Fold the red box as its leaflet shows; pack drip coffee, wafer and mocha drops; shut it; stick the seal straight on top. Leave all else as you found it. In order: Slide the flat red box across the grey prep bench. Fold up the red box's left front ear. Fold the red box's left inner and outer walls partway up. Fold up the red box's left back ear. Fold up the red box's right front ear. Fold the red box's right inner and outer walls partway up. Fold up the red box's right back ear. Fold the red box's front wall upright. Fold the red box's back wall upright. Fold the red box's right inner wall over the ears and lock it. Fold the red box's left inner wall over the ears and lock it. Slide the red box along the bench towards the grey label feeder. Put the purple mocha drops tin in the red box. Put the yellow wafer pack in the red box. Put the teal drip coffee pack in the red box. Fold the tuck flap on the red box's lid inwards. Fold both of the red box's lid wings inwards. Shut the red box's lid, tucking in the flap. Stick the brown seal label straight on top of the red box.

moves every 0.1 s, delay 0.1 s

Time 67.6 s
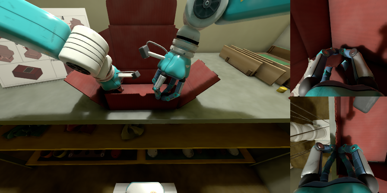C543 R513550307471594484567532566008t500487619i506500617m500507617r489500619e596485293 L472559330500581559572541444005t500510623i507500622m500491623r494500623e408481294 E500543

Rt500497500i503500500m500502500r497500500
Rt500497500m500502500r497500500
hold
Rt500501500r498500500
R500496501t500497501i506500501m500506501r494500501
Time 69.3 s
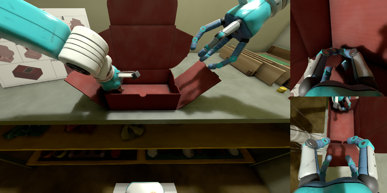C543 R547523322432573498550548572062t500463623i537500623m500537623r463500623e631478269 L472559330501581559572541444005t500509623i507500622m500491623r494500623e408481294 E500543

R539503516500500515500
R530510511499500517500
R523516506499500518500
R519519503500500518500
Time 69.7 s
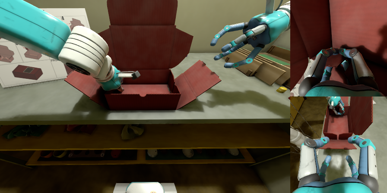C543 R561526327416554498536560572065t500461623i539500623m500539623r461500623e634487262 L472559330501581559572541444005t500509623i507500622m500491623r494500623e408481294 E500543

R514522502500500517500
R510526503500500515500
R505531503500500512500
R501534502500500510500
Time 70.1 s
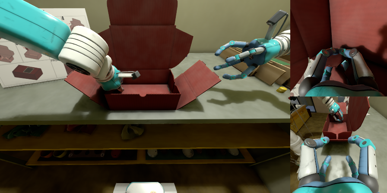C543 R565537328406533498522566572065t500461623i539500623m500539623r461500623e630501260 L472559330501581559572541444005t500509623i507500622m500491623r493500623e408481294 E500543

R498536501499499509500
R498534502499499508500
R499521502500500505500
hold
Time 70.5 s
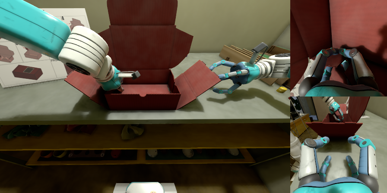C543 R565550328402522497513569571065t500461623i539500623m500539623r461500623e621511262 L472559330501581559572541444005t500509623i507500622m500491623r494500623e408481293 E500543

hold
hold
R484498497500501501500t500498500i502500500m500502500r498500500e503501496
R468497493500502503500t500496500i505500500m500505500r495500500
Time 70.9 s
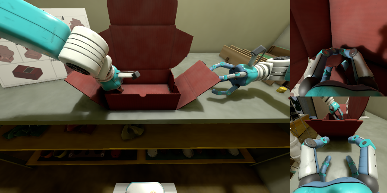C543 R563549327402521498513569572065t500461623i539500623m500539623r461500623e622511261 L472559330501581559572541444005t500509623i507500622m500491623r494500623e408481294 E500543

R461494494499502505500t500495500i506500500m500506500r494500500
R461492498500501505500t500497500i503500500m500503500r497500500
R462492501
R462494501500500500500t500501500i498500500m500498500r502500500
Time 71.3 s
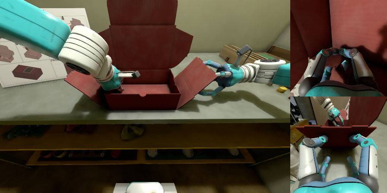C543 R546547326401515499510569571074t500457623i543500623m500543623r457500623e619515260 L472559330501581559572541444005t500509623i507500622m500491623r494500623e408481294 E500543

R463496501t500505500i492500500m500493500r507500500
R464500501500500498500t500501500i499500500m500499500r501500500
R469503500500500496500
R476505500500500494500
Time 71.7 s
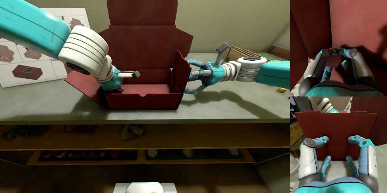C543 R531547325402518499512569571069t500459623i540500623m500541623r459500623e615516264 L472559330501581559572541444005t500509623i507500622m500491623r493500623e408481294 E500543

R485507501500500491500i503500500
R489511500499500490500r498500501e500490510
R492514500499500493500i501500501r497500501
R493516500499500496500m500502501
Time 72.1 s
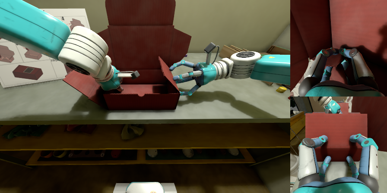C543 R528550326405530500521567571072t500456623i546500623m500541623r460500622e615513267 L471559331500581559572541445006t500510623i508500622m500491623r494500623e408481294 E500543

R494517500500500497500i497500501r496500502
R494515499500500497500t500505500i493500500m500495500r504500501
R493510499499500491500t500509499i488500499m500491499r509500500
R492504498499500485500
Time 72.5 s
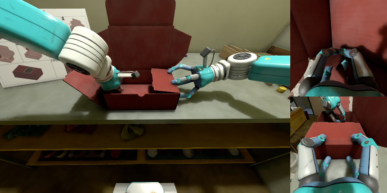C543 R528553326407537500526565571073t500454623i546500623m500539623r461500622e615511269 L471559331500581559573541445006t500510623i508500622m500491623r494500623e408481294 E500543

R492499499500500482500t500510499i488500499m500492499r508500500
R491498499500499481500t500509499i489500499m500493499r509500499
R492498499499499481500t500510499i487500498m500490498r512500498
R492498499499500481500t500510499i487500498m500487498r514500497
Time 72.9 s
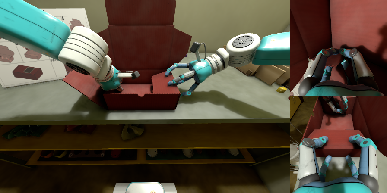C543 R526552326421561500543555571063t500460622i540500622m500536622r464500622e617497277 L471559330500581559573541445006t500510623i508500622m500491623r494500623e408481294 E500543

R492501499500500481500i489500499
R492503499500500481500t500505500i494500500m499492499r509500499
R491505499499500481500t500503500i497500500m500495500r505500500
R491507499499500481500t500500501i500500501m500497500r503500500
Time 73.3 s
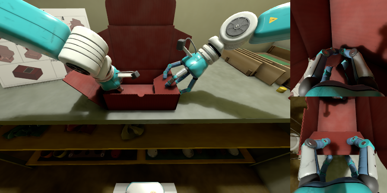C543 R525552326442581500557541571055t500465622i535500622m500533622r467500622e611484286 L471559330500581559573541445006t500510623i508500622m500491623r494500623e408481294 E500543

R491509499499499481500t500499501i501500501m500499501r501500501
R491510500499499481500i502500501e467483520
R493510500500500481500t500499500m500501500r499500500e466485518
R494510500500500481500t500505499i493500499m500493499r506500499
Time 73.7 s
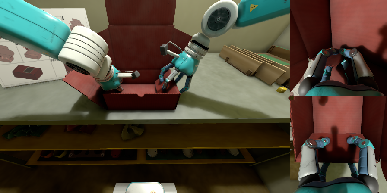C543 R523554326464593500565525571058t500463623i537500623m500535623r466500623e602477292 L471559330500581559573541445006t500510623i508500622m500491623r494500623e408481294 E500543

R496510500501500483500t500507499i489500498m500490498r510500498
R499508501503501486500t500508499i488500498m500488498r512500498
R500506502506501490500t500506499m500487497r512500497
R501505503509501492500t500505499i492500498m500488497r512500497
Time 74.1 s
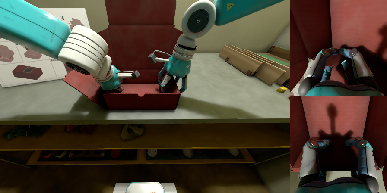C543 R524557326488599506570504571047t500470622i529500622m500530622r470500622e589472297 L472559330500581559573541445006t500510623i508500622m500491623r494500623e408481294 E500543

R502503503510501494500t500505499m500488497r512500497
R503502503510501494500t500505498i494500498r511500497
R503502504510501494500t500510497i489500497m499486496r514500496
R503502505511501494500t500510497i488500496m499486495r514500495
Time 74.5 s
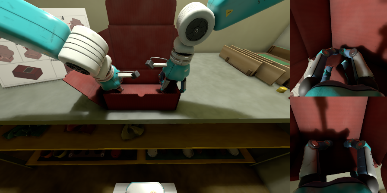C543 R525558327497598521570487570039t500473621i525500621m500525621r476500621e586470298 L472559330500581559572541445005t500510623i508500622m500491623r494500623e408481294 E500543

R505502506511502494500t500510497i487500496m499485494r515500495
R505502506510502494500t500510497i487500495m499484493r515500494
R504502505507501496500t500510497i486500494m499484493r516500494
Rt500509497i485500494m499485493r516500494
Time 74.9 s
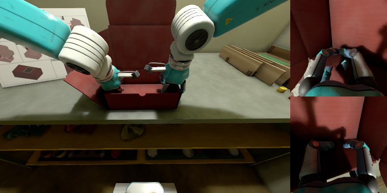C543 R526558328504594534570474566030t500477620i522500620m500521621r479500620e584469299 L472559330500581559572541444005t500510623i508500622m500491623r494500623e408481294 E500543

Rt500509497i486500493m499484492r516500493
Rt500508497i486500494m499485492r515500493
Rt500507497i486500493m499485492r515500492
Rt500507497i486500494m499485492r515500492
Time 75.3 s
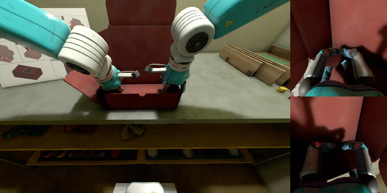C543 R526559329504594535570472566021t500482619i517500619m500516619r484500619e583469299 L472559330500581559572541444005t500510623i508500622m500491623r494500623e408481293 E500543

Ri487500493m499485491r516500491
Rt500506497i486500493m499484491r516500491
Rt500506497i485500492m498483490r517500490
Rt500507496i484500491m498482489r518500489
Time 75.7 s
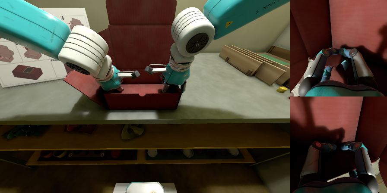C543 R527559329505594535570472566018t500484618i516500618m500515619r485500618e583469299 L472559330500581559572541444005t500510623i508500622m500491623r494500623e408481293 E500543

Ri484500491m498482489r519500489
R497499501500500500500m498484489r516500490
R497500501503500500500t500501500i490500495m498487493r512500494
R497501500507501499500t500497502i495500498m498493496r507500497
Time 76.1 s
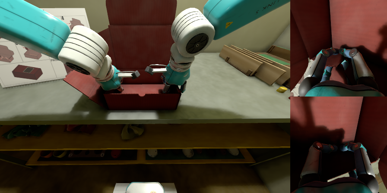C543 R527559329505593536570471565013t500486617i514500618m500513618r487500617e583470299 L472559330500581559572541444005t500510623i508500622m500491623r494500623e408481294 E500543

R497502499509501499500t500496502i498500499m500497498r503500499
R497503499508500499500t500495502i501500500m500499499r501500500
R497503500505500500500t500495502i502500501m500501500r499500501
Rt500495502i503500501m500502501r498500501
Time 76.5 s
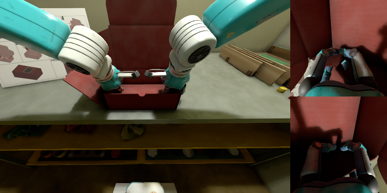C543 R527559329507588546570463561020t500482619i515500618m500515618r486500618e582471299 L472559330500581559572541444005t500510623i508500622m500491623r494500623e408481294 E500543

Ri504500501m500502501r497500501
Rt500497501i504500501m500502501r497500501
R498502500501501500500t500503500i498500500m500497500r503500501
Ri497500500m500497500r503500501
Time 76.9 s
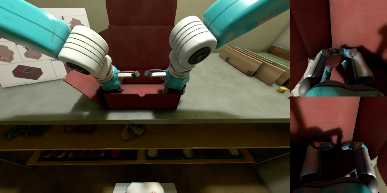C543 R526559329506588546570463561025t500478621i518500619m500517619r483500619e582471299 L472559330500581559572541444005t500510623i508500622m500491623r494500623e408481294 E500543

Rt500503500i497500500m500497500
R500500501500500500500t500502500i498500500m500496500r504500499 L500500501500500500500
Rt500502500i498500500r504500499
Ri498500500m500496499r504500499
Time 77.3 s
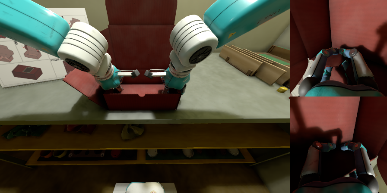C543 R527559329506589545570464561020t500482620i515500619m500515620r485500620e583470298 L472558330500582557573539444005t500509623i507500622m500491623r493500623e408480293 E500543

Rt500502500i497500500m500496499r504500499
Rt500502500m500495499r505500499
L501502499
R499502500 L501507498504502501500t500490494i487500492m500514491r514500491
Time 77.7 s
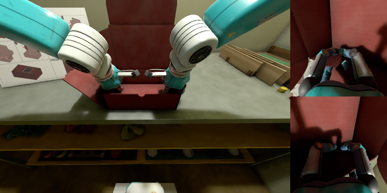C543 R527559329507589546570463561017t500484620i514500620m500514621r486500620e583471298 L472558330500581558573540444005t500509623i508500622m500491623r493500623e408481293 E500543

R499503500502501500500 L501513497506502501500t500491495i488500493m500513492r513500492
Rm500496498 L501514497505502501500i489500494m500512493r512500493
Rr504500498 Lt500492495
R499503501 Lt500492496i490500495m500512494r511500494
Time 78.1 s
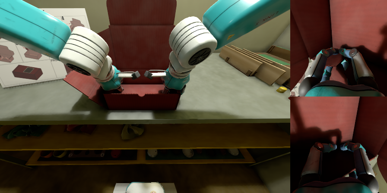C543 R527559329507588547571463560016t500484620i514500620m500514620r486500621e582471299 L472559330500580560571542444006t500510623i508500622m500490623r494500623e408481294 E500543

Lm500511494
R499503501500500500500t500501499i496500498m500494497r506500497 L500513498t500491495i488500493m500513493r513500492
R500503502495500502500t500506497i490500495m500488494r512500494 L500510498t500487492i482500489m500519488r518500488
R500502503489500504500i489500495 L500507498t500489494i486500492m500515492r515500491
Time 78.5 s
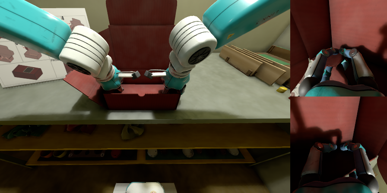C543 R527559329506590543571466562015t500485620i513500620m500513620r487500620e583471299 L472559330500581559571542444006t500510623i508500622m500490623r494500623e408481294 E500543

R500501503486499506500i490500495r512500494 L500506498t500497499i495500498m500505498r505500498
R500500503486499506500 L500504497504501500500t500501500i501500500m500499500r499500500
R500500502491500504500i490500495 L497494493497501501500t500503500i503500500m500497500r498500500
L494481488489501501500t500504500i504500500m500496500r497500500
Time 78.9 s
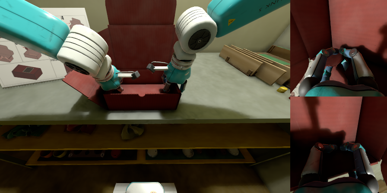C543 R526559329499596527572482567013t500487619i513500619m500513619r487500620e586469298 L471558328500583556571540442009t500512624i509500623m500489623r492500624e407479293 E500543

Rr513500492 L494469487485501500500t500504500i504500500m500495500r496500500
L494467487483502499500t500509499i510500500m500490500r488500499
Ri489500495 L495471492482502498500t500506499m500493500
L496476498482501497500i507500500r492500500
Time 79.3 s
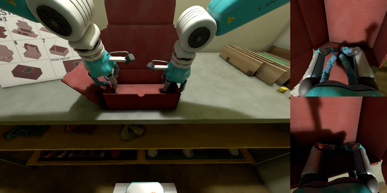C543 R526559329498596527572483567013t500487619i514500619m500512619r487500620e586470298 L469546323502594534570523432024t500519623i517500623m500482623r484500623e402467293 E500543

Rr512500493 L497478501482500496500t500501500
L496478502482501495500m500499500
L494479502484501493500r499500500
L491481501486501491500t500503500i503500500m500497500r497500500
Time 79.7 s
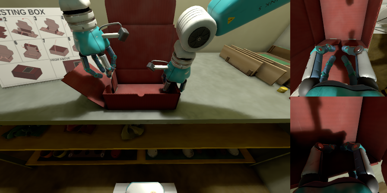C543 R526559329498596527572483567013t500487619i514500619m500512619r487500620e586470298 L467537323510599509570499428027t500520623i520500623m500480623r480500623e398462291 E500543

L485484499491501487500
Rr513500493 L479486499496501484500t500504500i504500500m500496500r496500500
R501501499 L476488499499500482500t500503500i504500500m500496500r496500500
L476488500500500481500t500504500i504500500m500496500r495500500
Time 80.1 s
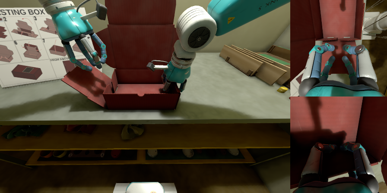C543 R526559329498596527572483567013t500487620i514500620m500512619r487500620e586470298 L459531323532595501566478428034t500524623i524500623m500476623r476500623e384463282 E500543

L475488500499500481500t500504500i504500500m500496500
L475488499499500481500t500504500i504500500m500496500r496500500
L476488499500500481500t500504500i504500500m500496500r496500500
Rr513500492 L476488500500501481500t500504500i504500500m500496500r496500500
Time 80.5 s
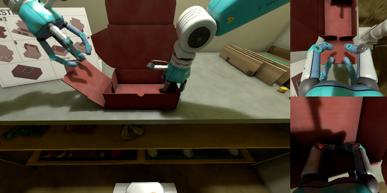C543 R526559329498596527572483567013t500487620i514500620m500512619r487500620e586470298 L449525323558582500557460429043t500529623i528500623m500472623r472500623e371467270 E500543

L475493500500501481500i504500500m500496500r496500500
L475500500500500481500t500502500
L474511500499500481500
L473520501499501481500
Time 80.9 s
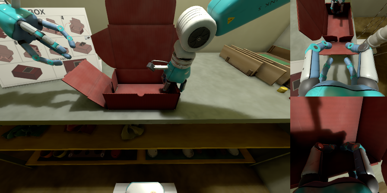C543 R526559329498596527572483567013t500487620i514500620m500512619r487500620e586470298 L438525324578562500543445429050t500532623i532500623m500468623r468500623e365476260 E500543

L473527501500501481500
L475531501500500481500e506535495
L482535501500500485500
L490538501500500490500
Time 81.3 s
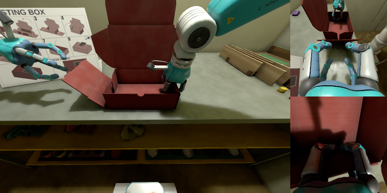C543 R526560329498596527572483567013t500487620i514500620m500512619r487500620e586470298 L428538324592539499527435429050t500532623i532500623m500468623r468500623e367491258 E500543

L497540501500500493500
L500538501500500495500
Rm501490496 L501524501
Rm501491496 L501508500
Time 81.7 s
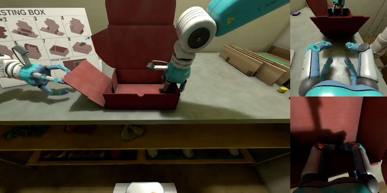C543 R526560329498596527572483567013t500487620i514500620m500512619r487500620e586470298 L427554325595532499522433429050t500532623i532500623m500468623r468500623e375503261 E500543

Rm501491496 L500500500501500500500
Rm501491495
Rm501491495 L500498499
hold
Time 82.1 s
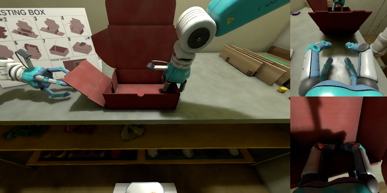C543 R526560329498596527572483567013t500487620i514500620m500512620r487500620e586470298 L427554325595531499522434428050t500532623i532500623m500468623r468500623e375503261 E500543

hold
L516494500499500495500t500504500i504500500m500496500r496500500
L532490500499500491500
L538489500500500490500t500511500i511500500m500489500r489500500
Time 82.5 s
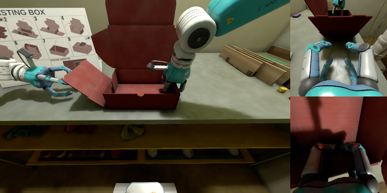C543 R526560329498596527572483567013t500487620i514500620m500512619r487500620e586470298 L434552325597525499517432429055t500534623i534500623m500466623r466500623e377505261 E500543

L537489500500500490500t500503500i504500500m500496500r496500500
Ri489501494m501491496 L538489499500500493500t500508500i508500500m500492500r492500500e507506504
L538491498t500503500i503500500m500497500r497500500
L538493499
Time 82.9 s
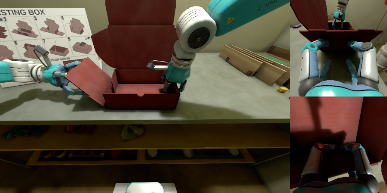C543 R526559329498596527572483567013t500487620i514500619m500512619r487500620e586470298 L450547325599515499510431429070t500542623i541500623m500458623r458500623e380508262 E500543

L538496499500500501500
L537500499500500502500
L533503498500500503500
Ri489501494m501491496r514501491 L523504499501500507500
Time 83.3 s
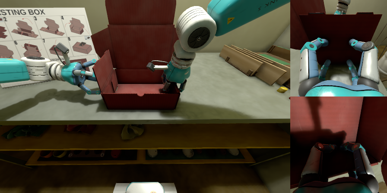C543 R527559329499596527572482567013t500487619i513500619m500512620r487500620e586470298 L466547325598518500512431429071t500543623i542500623m500458623r458500623e384510265 E500543

Ri489501494m501491496r514501491 L514506499501500511500i500500501
Rt500503499i489501495m501491496 L509511498500501510500
Ri489501495m501491496 L507515498499501506500t500499500
Ri489501495m501491496 L506515498499501503500r498500501
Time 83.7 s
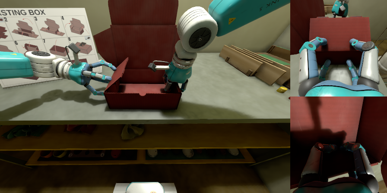C543 R528560330500596527572482567013t500487620i513500619m500513620r487500620e587470298 L468550326595530500521434428072t500545623i546500623m500459622r459500623e384507268 E500543

Rt500503498i489501494m501491495r514501491 L505514498499501502500i497500500m500500501r501500501
Ri489501494m501491496r514501491 L505514497499501502500t500492499i489500499m500509500r509500499
Ri489501494m501491496r514501491 L505513497499501503500
Ri489501494m501491496r514501491 L506509497500501509500
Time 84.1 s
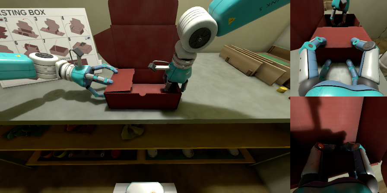C543 R528560330500596527572482567013t500487619i513500619m500513620r487500620e587470298 L468553326594534500524434429070t500547623i547500623m500463622r462500622e384507268 E500543

Ri489501495m501491496r514501491 L507503497500501515500t500490499i488500499m500507500r507500500e496476513
Ri489501495m501491496r514501491 L507501497500501518500t500489499i487500499m500508500r508500500e497468518
Ri489501495m501491496r514501491 L507499497500501519500t500489499i487500498m500510498r508500499
Ri489501495m501491496r514501491 L507499497500500520500t500489499i487500498m500510498r509500498
